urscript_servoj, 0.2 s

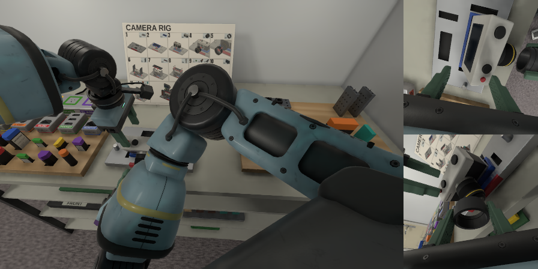R joints 125 -15 -127 107 -141 115 -166, 476 16 59, 92 -29 -27, -39 -58 -72, 56. L joints 136 6 -110 72 -72 71 -60, 592 -7 124, 11 -8 -99, -84 52 -14, 69. Torso joints 366. Base. Head -27 47. Camera 200 -37 468, 61 -31 -73, -45 -89 0
servoj([2.1755, -0.2587, -2.2140, 1.8589, -2.4543, 2.0016, -2.9057]) # right
rq_move(126) # right
servoj([2.3740, 0.1116, -1.9171, 1.2557, -1.2652, 1.2450, -1.0528]) # left
rq_move(95) # left
set_torso([0.366])
set_base([0.000, 0.000, 0.0000])
set_head([-0.4651, 0.8124])

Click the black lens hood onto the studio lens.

servoj([2.1751, -0.2590, -2.2139, 1.8607, -2.4536, 2.0034, -2.9042]) # right
rq_move(149) # right
servoj([2.4130, 0.2354, -1.9547, 1.5173, -1.4234, 1.0448, -0.8871]) # left
set_base([0.000, 0.000, 0.0001])
